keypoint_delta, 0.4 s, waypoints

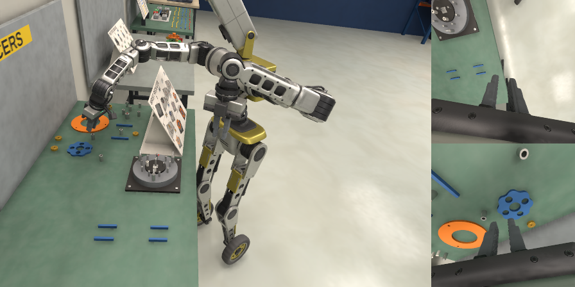R -447 710 1064, -34 94 10, -28 0 -96, 18. L 70 472 742, -2 100 -5, 93 0 -36, 18. Base. Camera 824, 7 56 82, 99 -12 0

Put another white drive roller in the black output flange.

R408509620531504513510504523 B500500500
